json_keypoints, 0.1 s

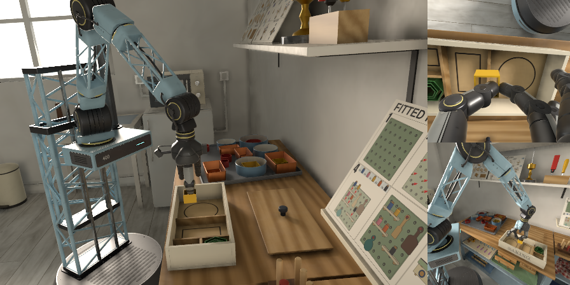R 645 -105 140, -5 6 -100, -59 80 8, 0, tips 0 -12 175, 30 95 176, 0 9 177, -30 103 173. Camera 1256 -890 604, -52 80 -30, 85 52 -6
{"arm": {"points": [650.8, -112.9, 259.5, 651.0, -113.3, 139.1, 639.2, -97.2, 140.6], "thumb": [0.0, -11.7, 175.2], "index": [30.3, 95.2, 175.8], "middle": [0.0, 8.6, 177.2], "ring": [-30.3, 103.4, 173.1]}}

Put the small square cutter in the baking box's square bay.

{"arm": {"points": [673.2, -155.4, 261.7, 674.1, -156.7, 141.3, 662.4, -140.5, 142.7], "thumb": [0.0, -1.6, 170.8], "index": [30.3, 95.7, 175.7], "middle": [0.0, -6.9, 169.8], "ring": [-30.3, 108.7, 170.0]}}
